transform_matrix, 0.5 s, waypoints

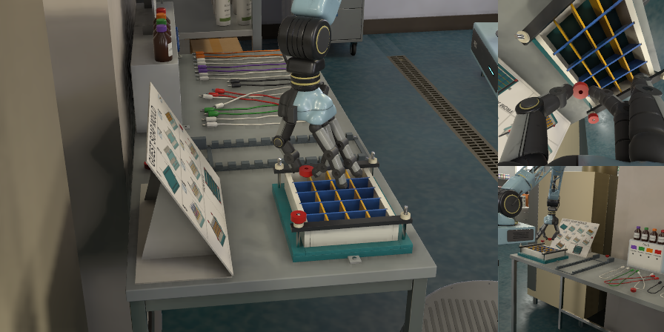R 588 391 1026, -3 2 -100, -89 44 4, 25, tips 0 -26 175, 30 101 175, 0 23 178, -30 95 176. Base. Camera 571 1829 1736, 9 -89 -44, -100 -9 -2
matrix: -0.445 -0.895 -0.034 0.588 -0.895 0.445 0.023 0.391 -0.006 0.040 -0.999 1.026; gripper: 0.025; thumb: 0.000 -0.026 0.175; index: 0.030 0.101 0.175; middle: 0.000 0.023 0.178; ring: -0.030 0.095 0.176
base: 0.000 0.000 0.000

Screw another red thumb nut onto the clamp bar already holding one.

matrix: 0.036 -0.998 -0.045 0.448 -0.999 -0.036 0.001 0.445 -0.002 0.045 -0.999 1.024; gripper: 0.010; thumb: 0.000 -0.013 0.170; index: 0.030 0.108 0.170; middle: 0.000 0.002 0.170; ring: -0.030 0.094 0.177
